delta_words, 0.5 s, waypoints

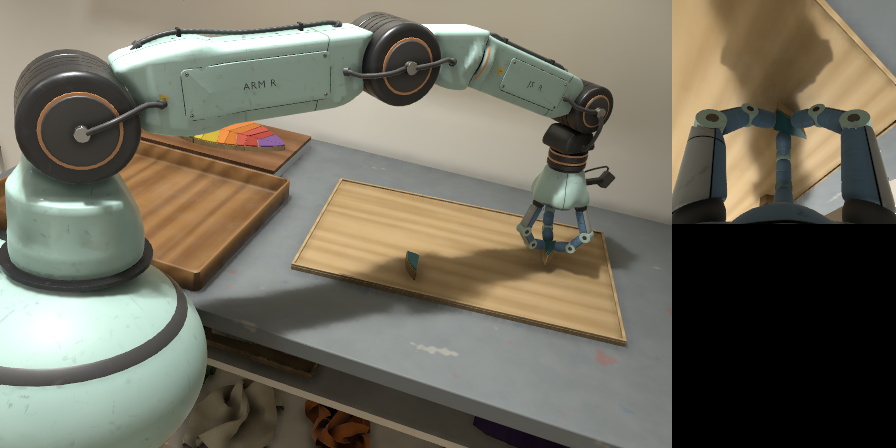R 420 558 914, 7 100 -5, -18 -4 -98, 20, tips 0 -19 132, 15 9 133, -15 8 133. Base. Camera 600, 5 51 86, 100 -10 0

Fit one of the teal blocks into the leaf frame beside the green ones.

R left 67 up 53 away 42 tipnear 1 ccw 14 tipleft 1 close 15t500503498i495497497m506498496
